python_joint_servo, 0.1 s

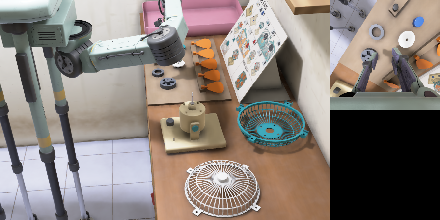R joints 31 108 -82 124 -70 87 -44, 546 213 91, -1 -1 -100, 68 73 -1, 37. Torso joints 609. Base. Camera 578 -1473 1084, -3 81 -59, 100 2 -3
arm.servo_j([0.543, 1.886, -1.423, 2.157, -1.218, 1.523, -0.761])
arm.gripper.move(0.037)
torso.move(0.609)
base.move(0.000, 0.000, 0.000)

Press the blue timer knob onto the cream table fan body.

arm.servo_j([0.350, 1.904, -1.498, 2.038, -1.240, 1.484, -0.555])
